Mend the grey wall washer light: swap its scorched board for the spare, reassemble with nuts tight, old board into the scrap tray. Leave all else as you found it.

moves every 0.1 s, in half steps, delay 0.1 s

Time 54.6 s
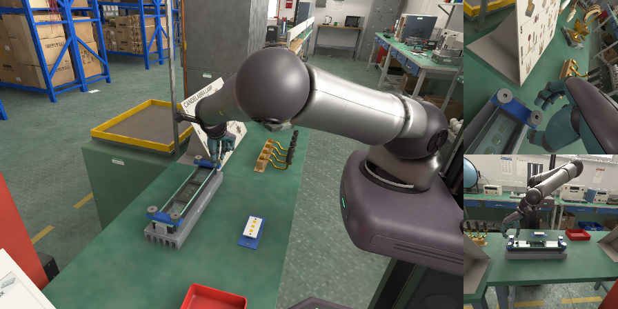C529 R493613445500600500536500593039t515520624i524573625m506573626r490541559l478541554e515523343

R504498503502636499500r500500504l500500503
R504500503501636497500r500500502l500500502
R505498502499636498500r500500502l501500502
R505498502497636499500r500500502
R504498503498636501500l501500501
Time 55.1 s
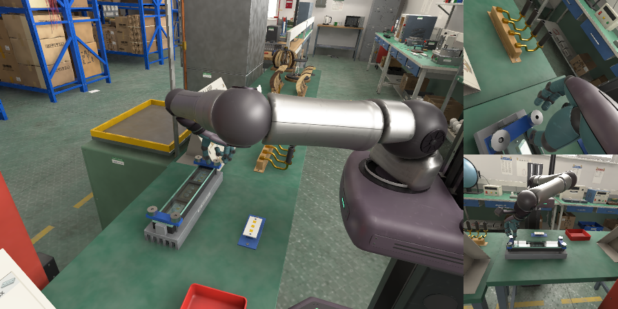C529 R492613445500600501598500521038t515520625i524573625m506574626r490541565l478540558e506540357

R504498503498634501500e493488636
R504500503498634501500l500499501e508454638
R504498503497636502500e522430634
R504496503496636502500e534416623
R503494501497636502500
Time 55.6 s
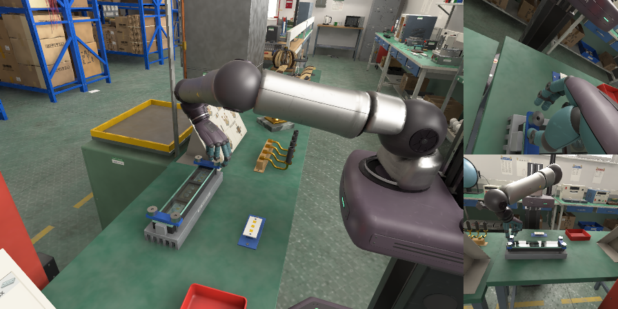C529 R493613445501600501571500429038t515520625i524573625m506574626r490541566l478539560e506535384

R503494501498636501500e531438565
R500496500499636503500
R500496500499636503500
R500498500499636503500
R503498501499636503500
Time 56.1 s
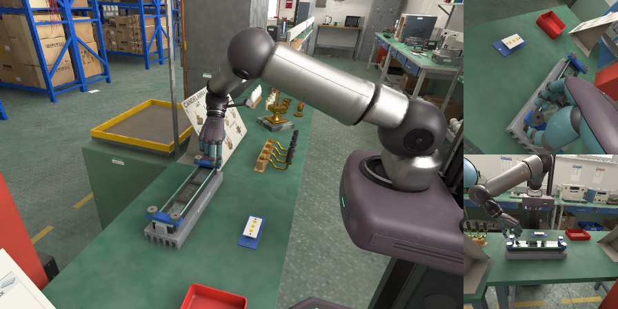C529 R493613445501600500479500402038t515520625i524573625m506574626r490541566l478539560e511521397

R503498501499636503500
R502498499501636502500e512448448
R502498499500634500500
R502498499500634500500
R504500500501634502500e512460406
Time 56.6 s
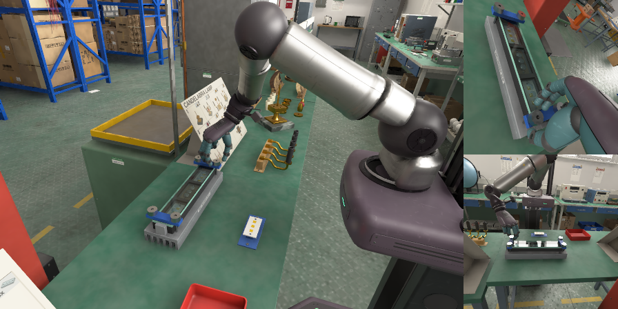C529 R492613445500600499406500465038t515520625i524573625m506574626r490541566l478539560e515510390

R504500500503636501500
R504500500502636499500e518472387
R503500498502630499500
R503500498502594499500
R503498498503552501500
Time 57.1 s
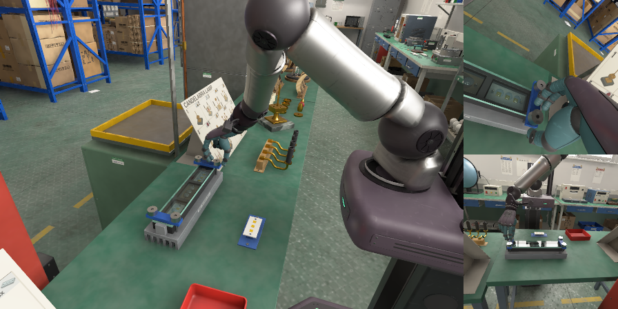C529 R493613445500600499419500558038t515520625i524573625m506574626r490541566l478539560e518503369

hold
hold
hold
hold
R501500502t500505500i499496500m500495500
R499500503500498500500
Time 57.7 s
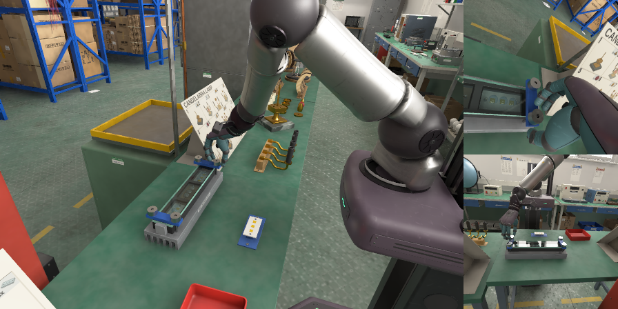C529 R493613445500600500428500569038t515520625i524573625m506574626r490541566l478539560e520501365

Rt500505500i500496500m500495500
R500500500500498500500t500505500i500496500m500494500
R502500499500498500500t500504500i500496500m500495500
Rt500505500i500496500m500494500
R503498501500498500500t500505500i500496500m500494500
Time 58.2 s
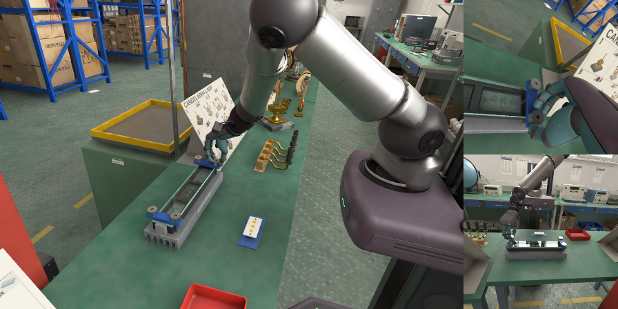C529 R492613445500600500427500569025t515527625i524568625m506566626r490541566l478539560e519501365

R503498501500490500500t500499500i500496501m500499500
R503500501500456500500i500496500m500500499e487514526
R503500501499418498500t500505498i500499499m500496498
R504500503500390500500t501512497i499497498m500493497r500500498l501500498e477528582
R504498503500378500500t501518495i499495498m500490497r500500497
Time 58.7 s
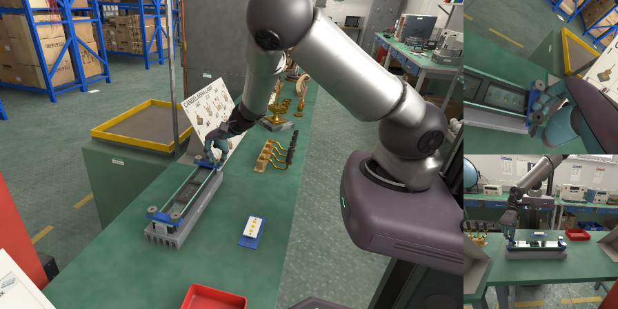C529 R492613445501600500414500551020t515528625i524563626m506564626r490541566l478539560e518503368

R504498503498374501500t501519495i499492498m500490497l501501497
R503498501498374501500t500518495r500500497e486540595
R504498500498374501500i499493498r500500497l501500497
R504498500498372501500t499518494l500500498
R504498500497370499500m499491496r500500497l500500498
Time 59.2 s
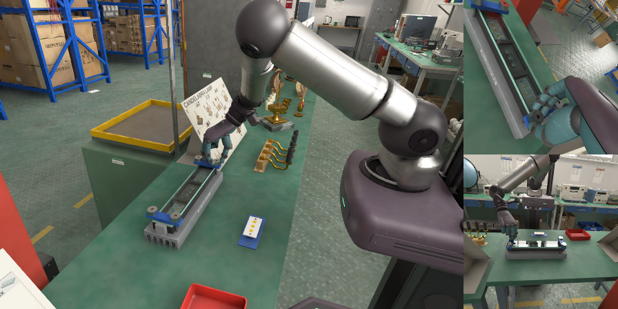C529 R492613445500600501407501464017t517530625i524562625m507561626r490541562l479540556e514510387

R504498500497368499500l500500498
R504498500497366499500e485558536
R503498501497364499500r500501497l500501498
R503498501499364498500
R503498501500364500500
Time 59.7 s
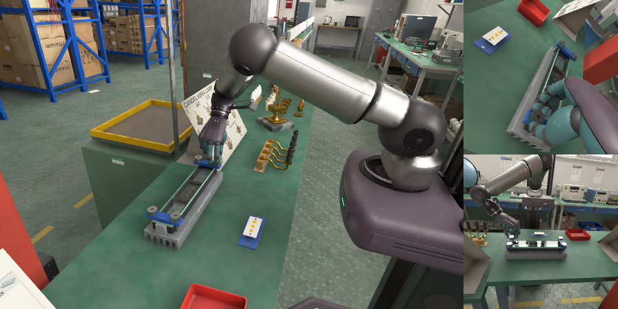C529 R492613445500600500479500402016t516530624i524562625m506562626r490541559l479540553e512521397

R503498501500364500500
R503498501500364500500t499516495i499495498m500491496r500501499l500501499
R503498501499362498500t499512497i499496499m500493497
R503498501501362497500
R502498499501362497500i499497499r499501499
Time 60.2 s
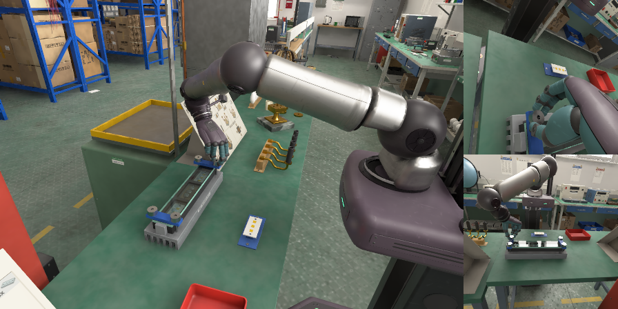C529 R492613445499600500572501430017t515530624i524562625m506562626r490542556l478541551e508528390

R502500499500362500500t499513496e493510371
R502500499500362500500t500515496e497528351
R502498499502362499500t500516495i500496499m500492497e508536340
R502498499502362499500t500518494i500495498m500491496e520528347
R503498501502362499500t499519494i499494498e533504365
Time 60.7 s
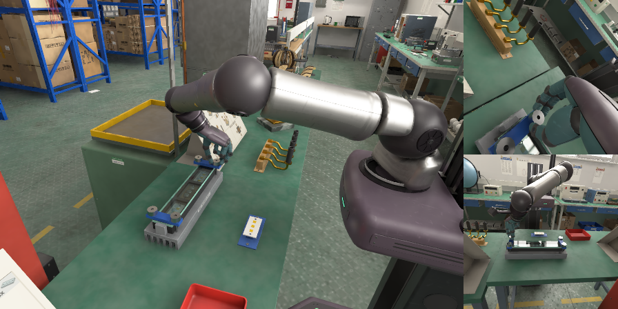C529 R492613445499600499597501524017t515530625i523562625m506561625r489543556l478542551e507530363

R503498501502362499500t499518494
R503498501503362501500
R505498502503362501500
R505498502503370501500
R504498500503408501500
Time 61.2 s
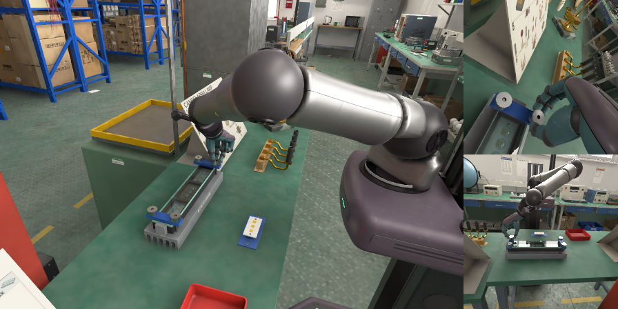C529 R492613445501600498529501596017t515530624i523562625m506562625r489543556l478542551e515521345

R504498500504452503500
hold
hold
R504498503t498515496i500495499m500491497
R504498503498500501500t498513496i500496499m500492497
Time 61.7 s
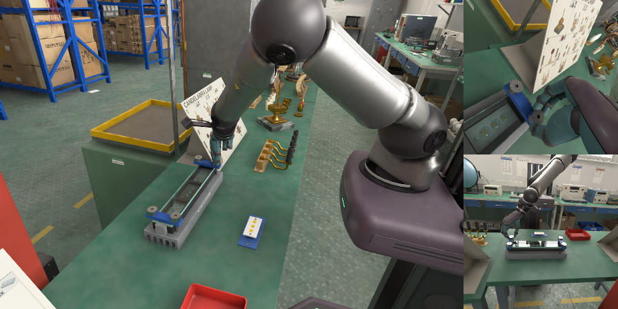C529 R492613445501600501489500599017t515531624i523563625m506562625r489543556l478542551e520505353

Rt498512497
Rt498514496i499495499m500491496
Rt498516495
Rt499508498i499497499m500495498
R503498501t500501500i500500499m499500500
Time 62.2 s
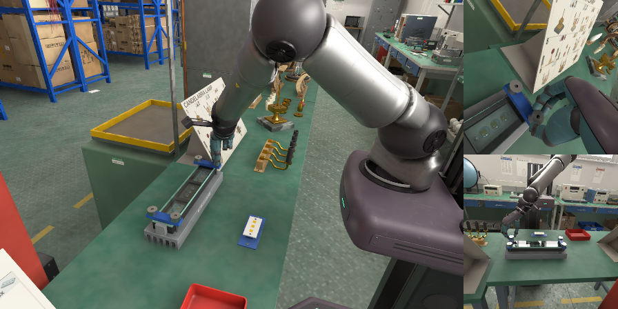C529 R492613445501600500489500599017t515530624i524563625m506562625r489543556l478542551e520504354

R503496501500502500500t500498500i500503500m500502500
Rt500496500i500505500m500504500
R504498503500526500500t499490499i500510500m500511499r500499502l500499501
R502498503500566500500i500508500r501497503l500500503
R500498500500602500500t500495500m500507500r500498506l500499503e458646427
R499496498500624500500m500502500r500499504l501498506
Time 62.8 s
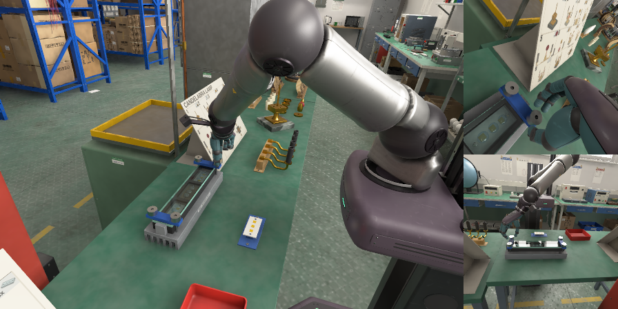C529 R493613445501600499504501600035t515522624i524572625m506572625r490541557l478541552e518511349

R502496499502632499500r500500503
R504498503502636499500r500500502l500500503
R504500503502636499500r500500502l500500502
R504500503499636498500r500500502
R505498502497636499500r500500502
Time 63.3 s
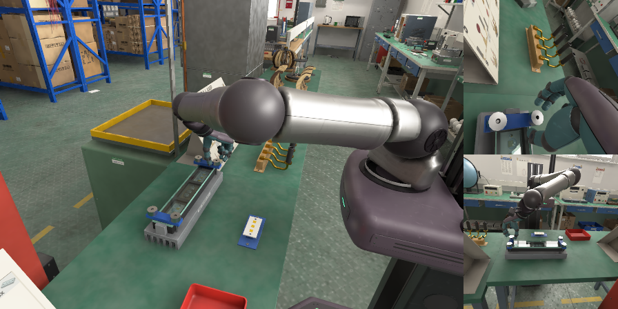C529 R492612445499600501583500556038t515520625i524573625m506574625r490540563l478540558e509535351

R504498503497636499500r500500502l501500501
R504498503498636501500r500500502
R504498503498636501500e502482632
R504498503496636502500e517444634
R504496503496636502500e528428624
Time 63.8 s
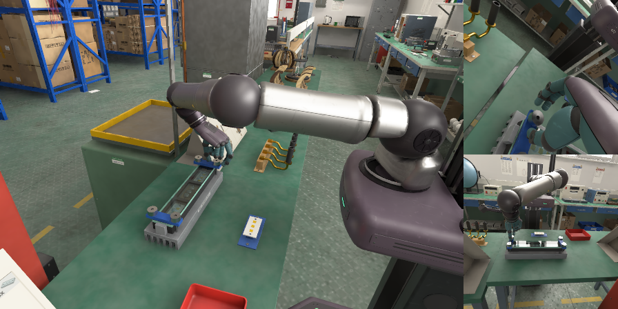C529 R492613445500600501592500460038t515521625i524573625m506574625r490540566l479539559e505538377

R503494501497636502500
R502494499498636501500
R500496500498636501500
R500496500499636503500
R501496502499636503500
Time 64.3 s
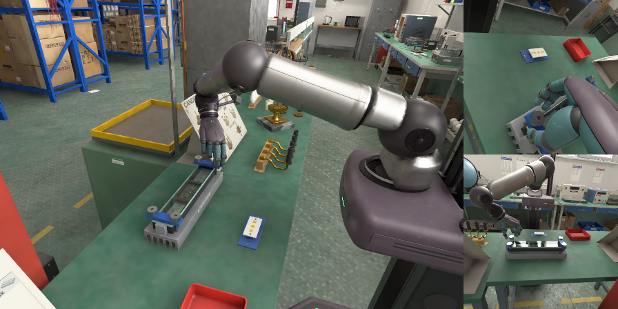C529 R493613445501600501517501401038t515521625i524573625m506574625r490540566l479539560e509527395

R500496500499636503500
R502498499499636503500
R502498499501634502500
R503498501501634502500
R503498501501634502500e510456423
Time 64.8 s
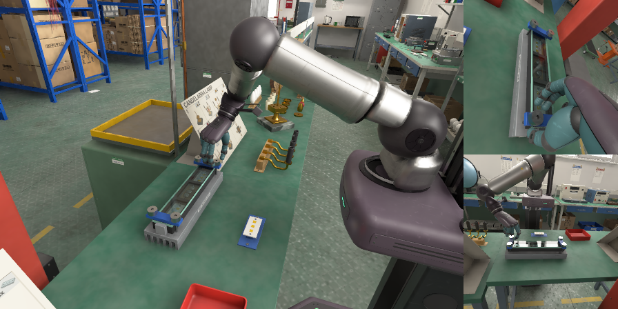C529 R492613445500600500426500433038t515521625i524573625m506574625r490540566l479539560e513515392

R504500500500636500500
R503500498500636500500
R503500498502636499500
R504500500502634499500e522472387
R504500500503610501500
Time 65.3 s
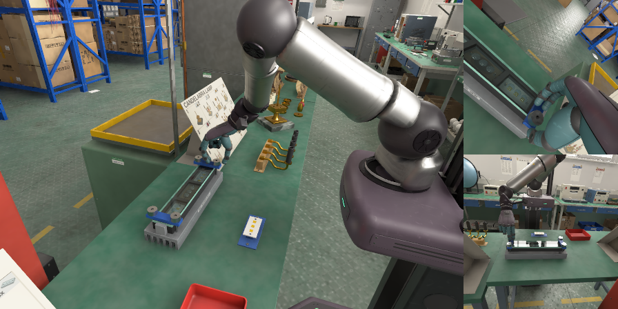C529 R492613445500600499403500526038t515521625i524573625m506574625r490540566l479539560e516506374

R503498498503568501500
hold
hold
R501498502502502499500
hold
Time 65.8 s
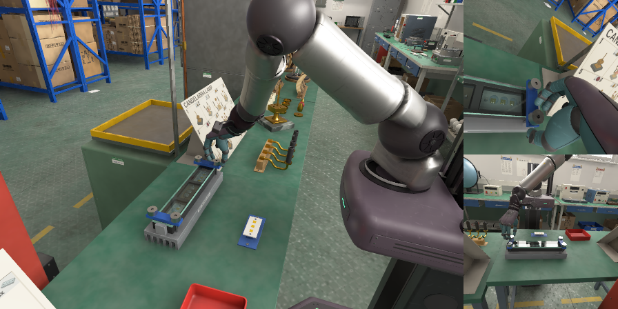C529 R493613445500600500427500569038t515521625i524573625m506574625r490540566l479539560e518503363

hold
R501500502t500506500i500496501m500496501
R501500502500498500500
Ri500496500m500495500
Rt500505500i500493500m501494500
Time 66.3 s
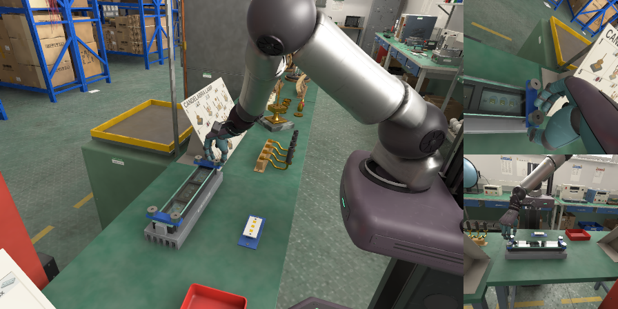C529 R492613445500600500428500569031t515524625i524571626m506571626r490540566l479539560e518503362

R503500501500498500500t500505500i500493500m501494500
Rm500494500
Rt499500500i500493500m500494500
R503498501500492500500t500501499i500498499m500498499
R503500501500456500500t500508498i499496498m500496498r500500499l500500499
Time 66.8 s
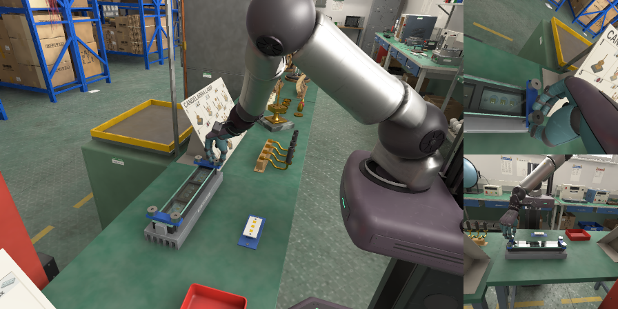C529 R492613445500600500427500568020t515528625i524563626m506564626r490540566l479539560e518503363

R503500501500416500500t501516496i498494498m499494497r500500497l500500497e478524560
R504500503498386501500t501519494i498491497m499492496
R504498503498372501500r500500497e477534604
R504498503498366501500i499491497r500500497l501501498
R504498503498364501500m500493498l501501498
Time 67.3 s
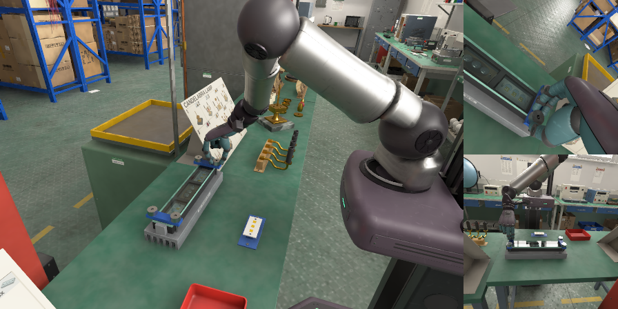C529 R492613445501600501401501517017t516530624i524562625m506562625r490540563l479539557e515507375

R503498501498364501500r500500497l501501498
R503498501498364501500t499517495r500501497l500500498e488552577
R503498501498364501500
R503498501497364499500r500501497l500500498
R503498501497364499500
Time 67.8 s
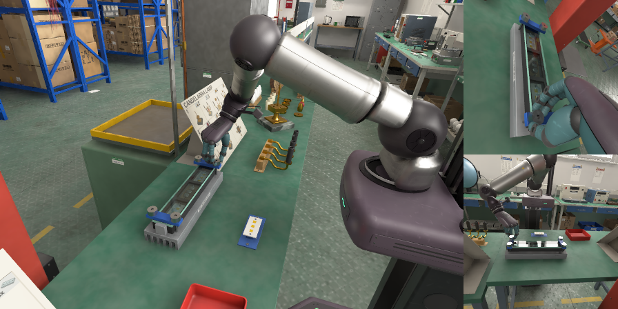C529 R492613445500600501432501426017t517530624i524562625m506562625r490541559l479540554e512517392

R503498501497364499500
R503498501499364498500t499517495r500501499l500501499e490536508
R503498501500366500500
R503498501500366500500
R503498501500366500500r499501499l500501499
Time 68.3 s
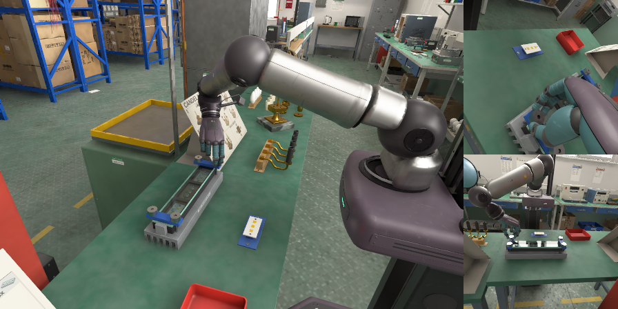C529 R492613445500600500526500403017t516530624i524562625m506562626r490542556l478541552e510525396

R503498501499366498500t499512497i499494499m501495498
R502498499501366497500
R502498499501366497500r500501500e490502396
R502500499500366500500t500514496i499495498e493514371
R502500499500364500500t500516495i499494497m500494497e500528351
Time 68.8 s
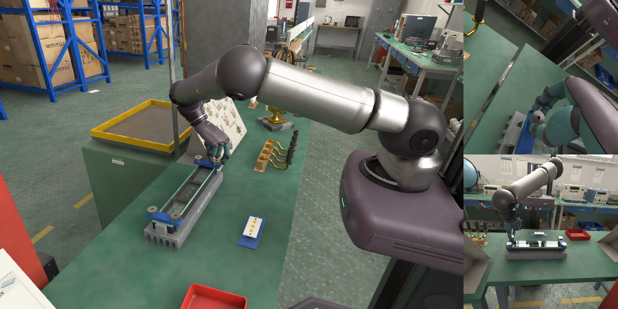C529 R492613445499600500595501469017t515529625i524561626m507562626r490543556l478542551e507528381

R502500499502364499500t500518494i498493497m499493497e511530346
R502498499502364499500t500519494e522524353
R503498501502366499500
R503498501502366499500t500517495i499492498e538474399
R504498500503366501500e541440434
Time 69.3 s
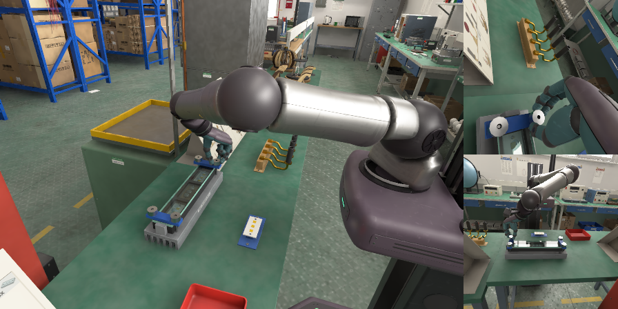C529 R492613445500600499578501563017t515530624i524561625m506562625r490543556l478542551e509531351

R504498500503368501500
R505500502501374502500
R505498502503410501500
R504498500504452503500
hold
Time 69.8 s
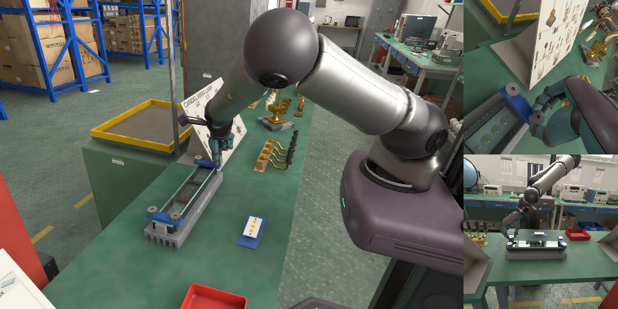C529 R492613445501600499502501600017t515530624i524561625m506562625r490543556l478542551e518509350

R503498501
hold
R504498503498500501500
Rt499515496m501494498
Rt499512497i498494498m501495498
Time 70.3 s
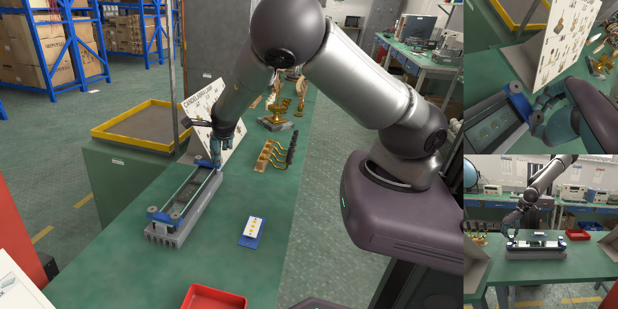C529 R492613445500600500489500599017t516530624i524561626m506562625r490543556l478542551e519505353

Rt499513496i498493498
Rt499508498i499496499m500497499
Rt500501500i500499500m499500500
R503498501500502500500t500498500i500502500m499502500
Rt500496500i500504500m500504500
R503498501500520500500t500492499i500510499m500509499r500499502l500499501
R503498501500558500500t500491499i500512499m500509499r500498504l500499502
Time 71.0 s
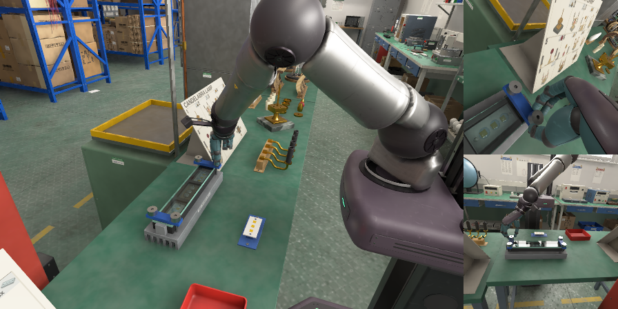C529 R492613445501600500490500599022t516527625i524564626m506564626r490543556l478542551e519505353

R501498502500596500500t500495500i500508500m500506500r500497505l501498505
R500496500500620500500i500502500r500499506l501499503
R500496500502630499500l501498505
R503498501502634499500r500501504l500499504
R504498503502636499500r500500502
